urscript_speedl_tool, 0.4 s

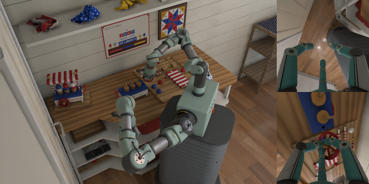R 18 1223 1467, -14 95 29, 28 -25 93, 9, tips 0 -7 142, 14 4 145, -14 4 145. L -103 1116 859, 0 100 0, 1 0 100, 60, tips 0 38 147, 33 -18 146, -33 -19 147. Base. Camera 1395, -3 68 73, 100 4 0

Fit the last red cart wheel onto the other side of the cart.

speedl(in_tool([0.002, -0.213, 0.014, -0.45, 0.01, -1.14]), a=5) # right
rq_move(255) # right
set_thumb([0.000, 0.000, 0.000]) # right
set_index([0.000, 0.000, 0.000]) # right
set_middle([0.000, 0.000, 0.000]) # right
speedl(in_tool([0.001, -0.002, 0.001, 0.00, 0.00, 0.00]), a=5) # left
rq_move(148) # left
set_thumb([0.000, 0.000, 0.000]) # left
set_index([0.000, 0.000, 0.000]) # left
set_middle([0.000, 0.000, 0.000]) # left
set_base([0.000, 0.000, 0.000])
